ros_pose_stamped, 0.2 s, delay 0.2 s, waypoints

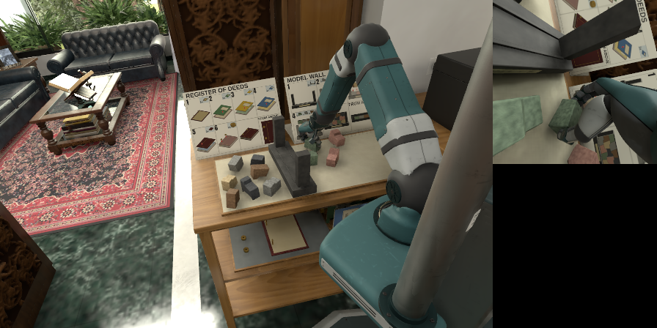R 631 -236 48, 5 -40 -91, 99 12 0, 56, tips 15 8 124, 24 79 125, 6 79 125. Base. Camera -159 495 733, 72 -37 -59, -52 -85 -11
pose: {position: {x: 0.6306, y: -0.2362, z: 0.0483}, orientation: {x: 0.650, y: 0.731, z: -0.139, w: 0.155}}
gripper: {position: 0.0558}
thumb: {thumb_x: 0.0147, thumb_y: 0.0084, thumb_z: 0.1241}
index: {index_x: 0.0236, index_y: 0.0791, index_z: 0.1252}
middle: {middle_x: 0.0063, middle_y: 0.0792, middle_z: 0.1254}
base: {forward: 0.0000, left: 0.0000, turn_left: 0.000}

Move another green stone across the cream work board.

pose: {position: {x: 0.6305, y: -0.2352, z: 0.0442}, orientation: {x: 0.651, y: 0.730, z: -0.139, w: 0.154}}
gripper: {position: 0.0418}
thumb: {thumb_x: 0.0143, thumb_y: 0.0237, thumb_z: 0.1226}
index: {index_x: 0.0226, index_y: 0.0720, index_z: 0.1246}
middle: {middle_x: 0.0066, middle_y: 0.0710, middle_z: 0.1242}
base: {forward: -0.0004, left: 0.0000, turn_left: 0.000}
